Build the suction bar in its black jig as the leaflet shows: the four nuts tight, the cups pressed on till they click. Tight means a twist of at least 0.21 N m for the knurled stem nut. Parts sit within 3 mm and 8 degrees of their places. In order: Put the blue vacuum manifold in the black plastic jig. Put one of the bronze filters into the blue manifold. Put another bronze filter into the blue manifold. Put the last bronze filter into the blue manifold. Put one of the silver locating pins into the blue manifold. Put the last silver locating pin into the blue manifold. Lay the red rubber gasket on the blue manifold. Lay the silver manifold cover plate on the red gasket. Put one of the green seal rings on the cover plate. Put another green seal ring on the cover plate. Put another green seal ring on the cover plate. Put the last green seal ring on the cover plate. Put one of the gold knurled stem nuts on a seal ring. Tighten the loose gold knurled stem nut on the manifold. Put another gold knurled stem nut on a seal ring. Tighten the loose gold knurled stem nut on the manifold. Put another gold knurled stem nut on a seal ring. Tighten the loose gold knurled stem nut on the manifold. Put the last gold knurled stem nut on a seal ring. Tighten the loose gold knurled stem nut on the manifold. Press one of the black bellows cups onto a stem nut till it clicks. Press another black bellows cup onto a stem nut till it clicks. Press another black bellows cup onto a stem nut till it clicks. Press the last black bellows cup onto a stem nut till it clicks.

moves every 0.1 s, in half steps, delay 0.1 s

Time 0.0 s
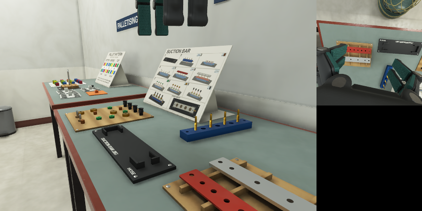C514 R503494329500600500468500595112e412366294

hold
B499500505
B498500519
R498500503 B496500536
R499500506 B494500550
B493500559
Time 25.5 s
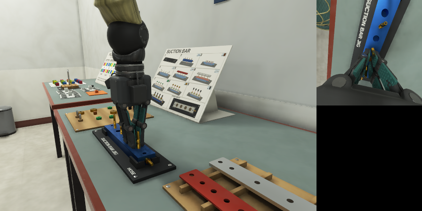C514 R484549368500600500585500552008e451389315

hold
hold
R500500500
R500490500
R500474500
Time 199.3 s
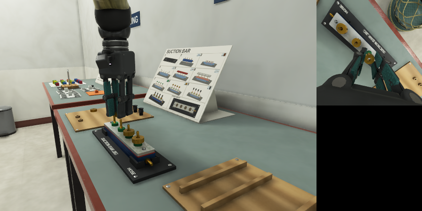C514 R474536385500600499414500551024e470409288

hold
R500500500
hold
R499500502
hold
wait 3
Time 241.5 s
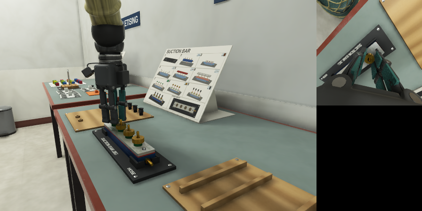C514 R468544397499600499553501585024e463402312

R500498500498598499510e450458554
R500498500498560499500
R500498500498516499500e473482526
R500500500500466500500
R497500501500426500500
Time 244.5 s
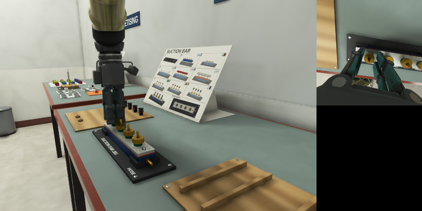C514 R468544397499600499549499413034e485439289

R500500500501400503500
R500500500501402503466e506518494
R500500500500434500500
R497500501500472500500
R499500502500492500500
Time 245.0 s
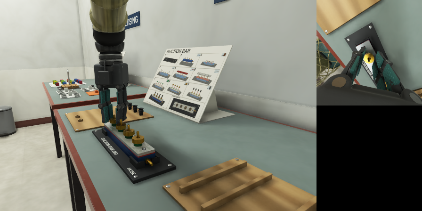C514 R468544397500600498598500480025e486443288

hold
hold
hold
hold
R499500502500544500500e499496502
R499500502501588498500
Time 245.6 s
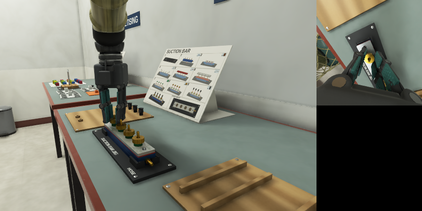C514 R468544397499600498598500479024e486443288

R499500502499602497500e495484504
R499500502498602499500
R500500500498602499500e493480508
R500500500499602497500e493480508
R500500500498602496500
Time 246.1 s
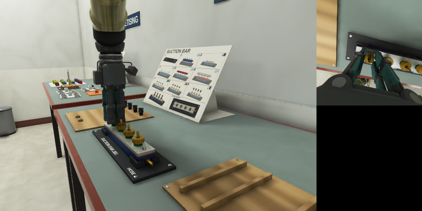C514 R468544397499600499529500404024e485438289

R500500500497604498500e492476514
R500500500497602498500
R500500500497602498500e491474511
R500500500497602498500
R500498500497602498500e489474514
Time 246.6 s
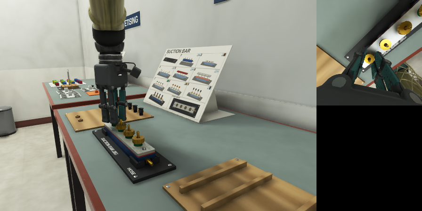C514 R468544397499600499443499418024e483433291

R500498500497602498500
R500498500498602499500e486472515
R498498499498604499500
R498498499498604499500e484468519
R498498499498602499500e484470519
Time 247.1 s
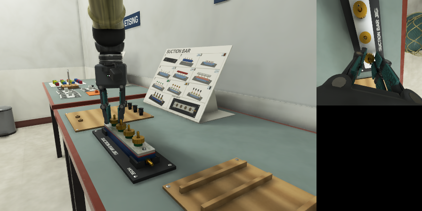C514 R468544397499600499400499502024e479425295

R500498500498602499500e481464521
R500498500497602498500e478462526
R500498500497604498500e477462528
R498498499498608496500e473458530
R498498499498608496500
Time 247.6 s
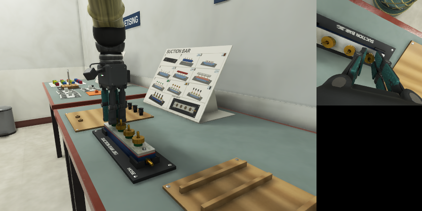C514 R468544397499600499448500585024e474416301

R497498501497606498500e464452541
R497498501497606498500e461454542
R500498500498608496500e457452545
R500498500497608498500
R500498500498608499500e450452554
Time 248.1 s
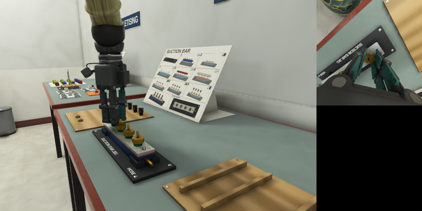C514 R468544397499600499547501588024e464404311

R499498502497606498500e449456556
R499498502497596498510
R500498500499560497500
R500498500498516499500e474484524
R500498500500466500500
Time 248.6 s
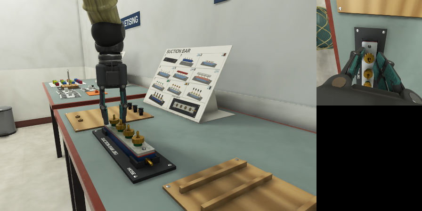C514 R467544397499600499595501530034e451392325

R500500500500426500500
R500500500499406502500
R500500500499398502500e554540448
R500500500502394501500
R500500500502394501500e549548448
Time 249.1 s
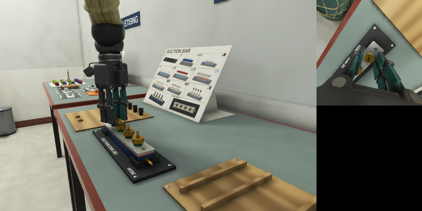C514 R468544397500600498548502588034e459399317

R498500499501394503500
R500500500501394503500e541548459
R500500500500394500500e535546465
R497502501500392500500
R499500502501392503500e529542471
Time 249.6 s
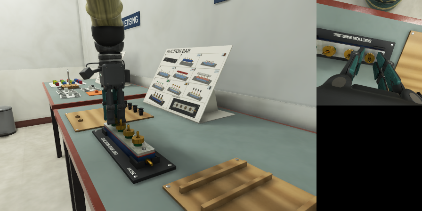C514 R468544397500600499440501580034e472413303

R500500500501394503500e529544471
R500500500502396501500e524540475
R499500502502398501500
R497500501500398500500e517534482
R498500499500398500500
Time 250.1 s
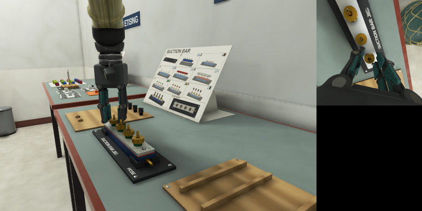C514 R468544397500600499400500502034e478422297

R500500500501400503500e515532483
R500498500501400503500e515532483
R499500502500398500500
R499500502500398500500e513530489
R497500501501398503500
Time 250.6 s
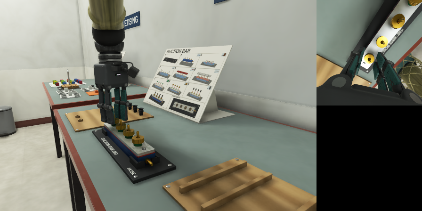C514 R468544397500600498443499418034e481430293

R501502498501398503500
R500500500502398501500e509522489
R499500502502400501500
R500500500502400501500e508524491
R500500500500398500500
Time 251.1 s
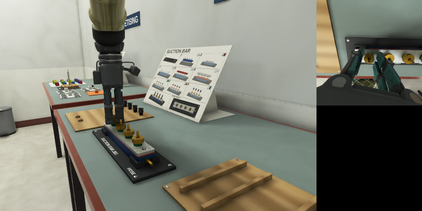C514 R468544397500600499536499407034e484437290

R498500499499398502500e507522492
R499498502501398503500
R500500500502404501465e506520494
R500500500500434500500
R498500499500470500500
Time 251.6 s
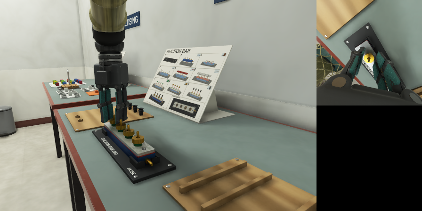C514 R468544397500600499596500473027e486442288

R499500502
hold
hold
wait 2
R499500502500544500500e499496502
R499500502500586500500
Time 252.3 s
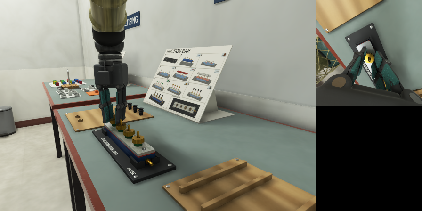C514 R468544397500600499598500480024e486443288

R499500502498600499500e495482504
R499500502499602497500
R500500500499602497500e493482508
R500500500499602497500
R500500500498602499500e492480509
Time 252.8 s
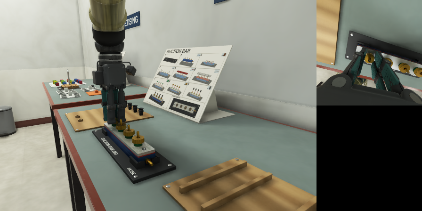C514 R468544397499600499535499406024e484437290

R500500500498602499500
R499500502497600498500e492476514
R500500500497600498500
R500498500498602499500e490474513
R500498500498602499500e490476513
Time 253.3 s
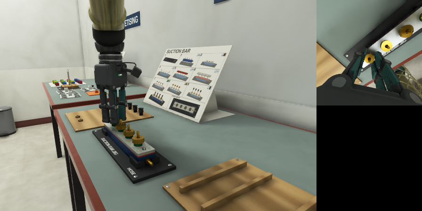C514 R468544397499600499450499413024e482432292

R500498500497602498500e488472516
R500498500497602498500
R500498500498602499500e484470519
R498498499499600497500e484470516
R498498499499602497500
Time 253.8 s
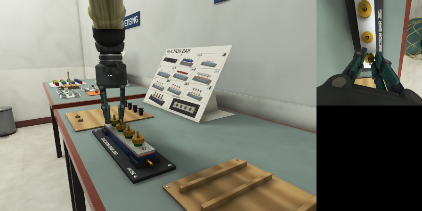C514 R468544397499600499400499494024e479424296

R498498499497604498500e480466526
R497498501497606498500
R500498500499606497500e474458529
R500498500499606497500
R500498500497606498500e467456536
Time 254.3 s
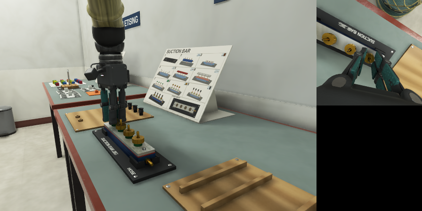C514 R468544397499600499441500581024e473415302

R500498500497606498500e466456538
R499498502498606496500e461454542
R499498502498606496500
R499498502498608499500e452452550
R500498500498600499500e454458547
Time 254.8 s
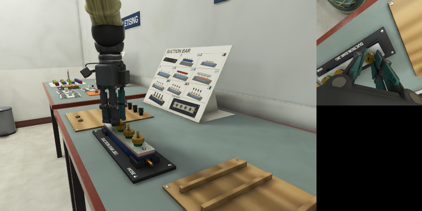C514 R468544397499600499539501592024e463402312

R500498500498582499500e459466541
R500498500498562499500
R500498500498544499500e475482527
R500498500498534499500
R500498500498526499500
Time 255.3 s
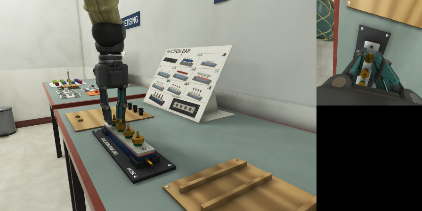C514 R468544397499600499590501545024e454394322

R500498500498520499500e476484525
R500498500498516499500
R500498500498512499500e479488520
R500498500501508498500
hold
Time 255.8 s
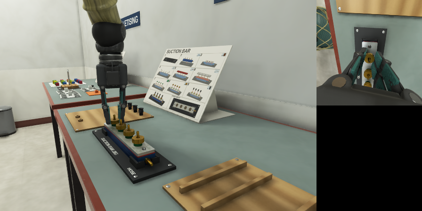C514 R468544397499600498596501528024e448391328

hold
hold
R500498500500508500500e491494511
R500498500500514500500e481490521
R500498500498518499500
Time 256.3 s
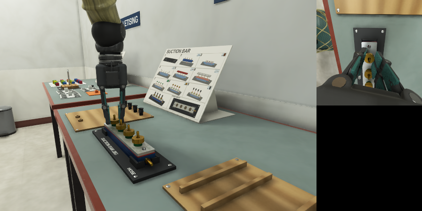C514 R468544397499600499597501523024e446390330

R500498500498520499500e474490524
R500498500500518500500e474488524
R500498500500514500500
hold
hold
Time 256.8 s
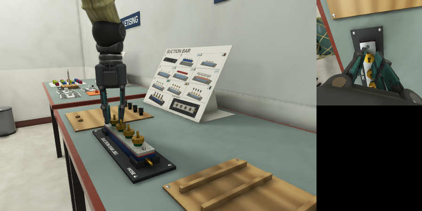C514 R468544397499600499599501513024e442388335

R500498500501504498510
hold
hold
hold
R498500499
R498488499e482488508
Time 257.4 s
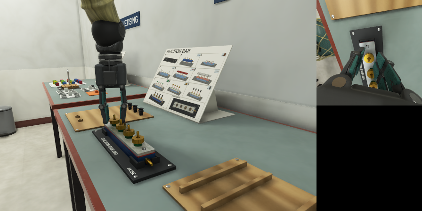C514 R468544397500600499599500511035e441387335

R501474503e471480510
R505464524
R510462546500496500500
R521476571500492500500
R526490590500490500500
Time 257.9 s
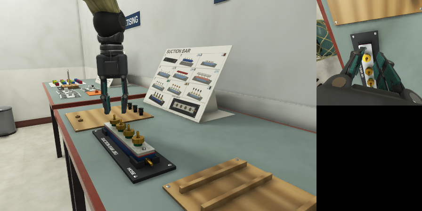C514 R469537402500600499599500512035e436384337

R525498599500490500500e520542544
R525500599500490500500
R526500597502488501500
R526502597503488499500
R526512597503488499500e518554552
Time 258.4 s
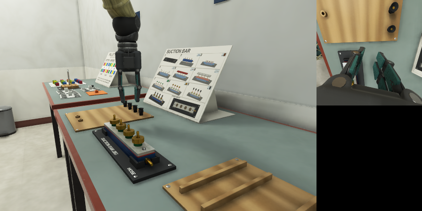C514 R476535428499600499598501522034e441395349

R525520591503490499500e522560550
R520532572503492499500e517558545
R513540552501492498500e513550538
R507536527
R503528511
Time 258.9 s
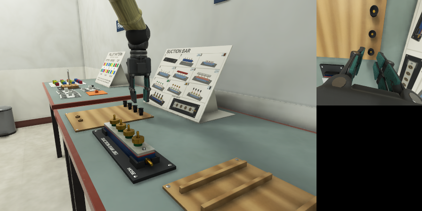C514 R483543451499600499595501531035e446413364

R501518503503500499500
R500510500
hold
hold
hold
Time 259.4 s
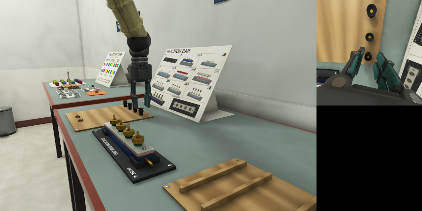C514 R483547451500600500595500532035e446414365

hold
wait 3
R499510497
R499520495
R498522496
R499520497
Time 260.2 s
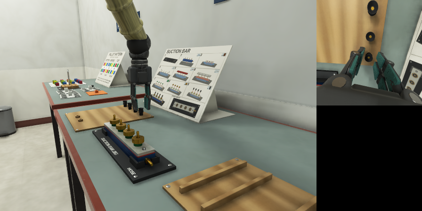C514 R483550451500600500595500532035e447416366

R498514499
R500508500
hold
hold
R500498500500500500465
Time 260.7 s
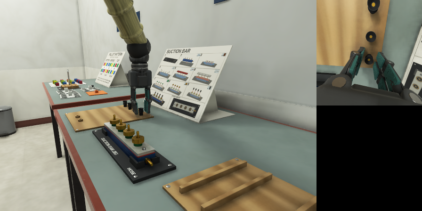C514 R483553451500600500595500532035e447417367

hold
hold
hold
hold
hold
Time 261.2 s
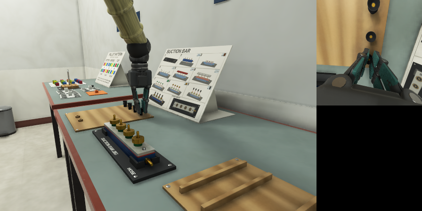C514 R483552451500600500595500532012e447417367

R500482500
R499458497e497476482
R500430484500496500500e494456464
R501416463500494500500e493442449
R502424438500494500500e496436432
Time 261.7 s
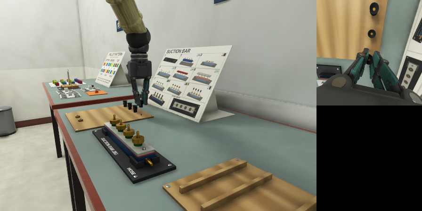C514 R483541448500600500594500533014e446411363

R503442416499492502500e502440422
R505466401499492502500e507450418
R507482395497492501500e508458419
R505492394497492501500e509464422
R506496392497494501500e509468422
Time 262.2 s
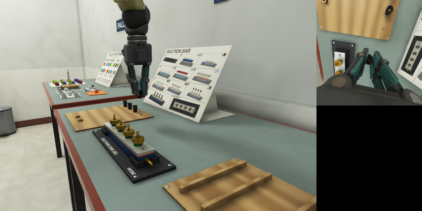C514 R484530423500600500592500540015e446396341

R506500392499494502500
R506500392499492502500
R506500392500492500500e503476420
R506498392498492499500e502480418
R505500394497494501500e501484419
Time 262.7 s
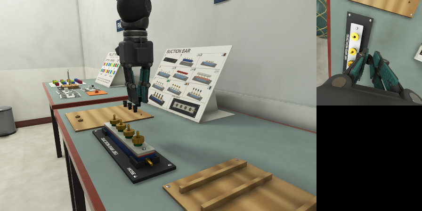C514 R486530390500600501588500547015e448387314

R504502395497494501500e500486421
R505504405497494501500
R504506419498494499500
R502512441
R504514463
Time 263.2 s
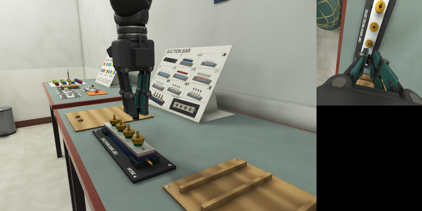C514 R487531366500600500586500551015e448384296

R501514482499498502500
R500510496e509508496
R500506500e506506501
R499504502e502502504
R499502502e501502503
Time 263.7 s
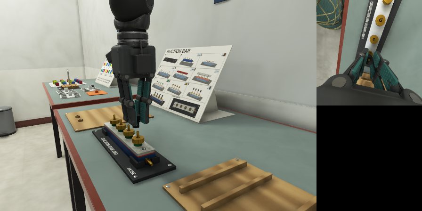C514 R487534363499600500585501552015e449385295

R500502500e502502501
Re502502501
hold
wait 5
R502500497
R504502493
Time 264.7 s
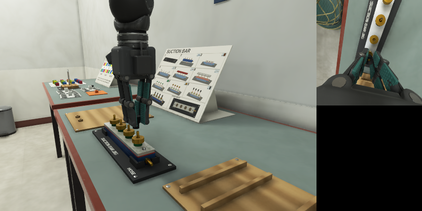C514 R487535364499600500585501552015e450385296

R503504495
R501504498
R500506500
R500506500501500498500
R500508500
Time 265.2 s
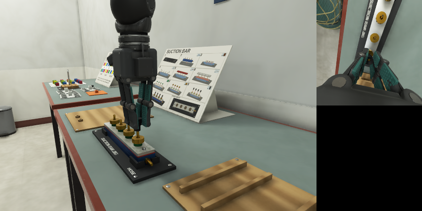C514 R488536362499600500585501552015e450386296

R497506501e505506499
R497504501e506506497
R498502499e504504498
Re503502499
hold
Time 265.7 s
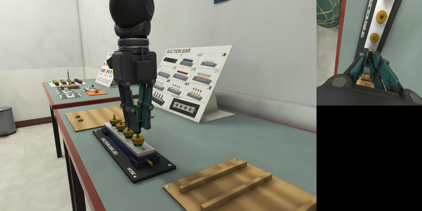C514 R488537362500600501585500552015e451386296

R497502501
R497506501
R498512499
R498516499
R497516501
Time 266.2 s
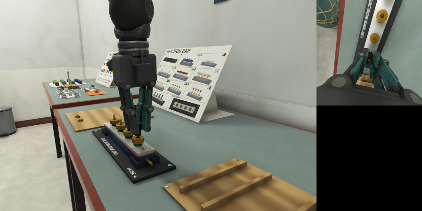C514 R488539362500600501585499552015e451387297

hold
R497512501
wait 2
R497506501
R497500501499500502519
R497498501
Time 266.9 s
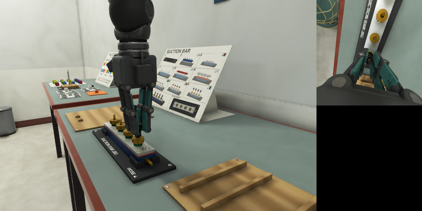C514 R488539362500600501585499552016e451387297

hold
R500498500
R500496500
R500482500
R499464506
